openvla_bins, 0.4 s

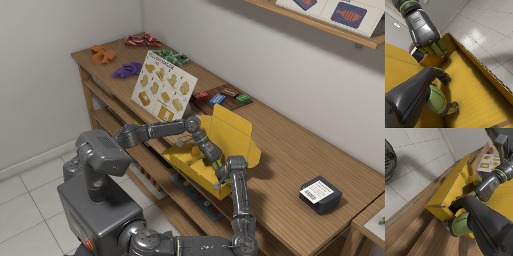R 159 244 1548, 39 67 63, -64 -30 71, 4, tips 15 39 122, 22 58 123, 7 58 123, -10 41 60, -21 40 55. L 86 181 1668, 11 73 67, -69 -43 58, 54, tips 14 -14 124, 23 -85 125, 6 -81 125, -10 -40 62, -21 -40 56. Base. Camera 2022, 0 -79 -61

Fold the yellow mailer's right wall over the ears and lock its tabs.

130 127 125 149 117 142 0 128 128 128 128 128 128 128 127 128 128 128 127 128 128 127 128 128 128 128 128 128 154 128 131 128 128 126 128 128 127 128 128 127 128 128 128 128 128 128 128
